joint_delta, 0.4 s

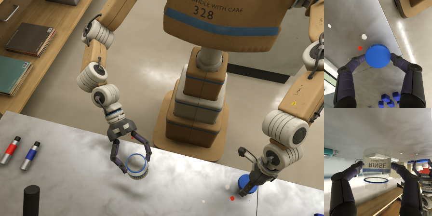R joints 45 31 -37 78 -45 -15 -40, 595 -164 987, 62 58 -53, -68 73 0, 62, tips 0 -42 146, 0 36 146. L joints 95 1 -131 40 -58 30 110, 556 204 944, 11 -2 -99, -87 47 -11, 52, tips 0 35 146, 0 -34 146. Torso joints 576. Camera 793 -35 1731, -48 -12 -87, -25 97 1

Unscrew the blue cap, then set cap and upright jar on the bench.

R497498499483515501492486t500536490i500451479 L458481477452529507500485t500466487i500549478
